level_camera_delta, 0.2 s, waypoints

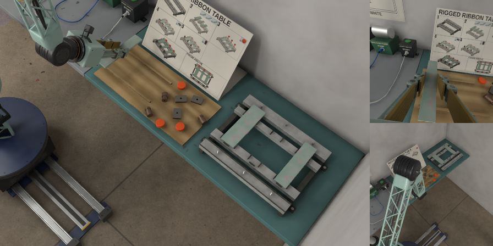R -196 1246 1069, 51 63 58, 75 0 -66, 39. Base. Camera 1349, 4 86 51, 100 -5 0

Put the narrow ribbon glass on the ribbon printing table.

R525459486500500500487 B501500500
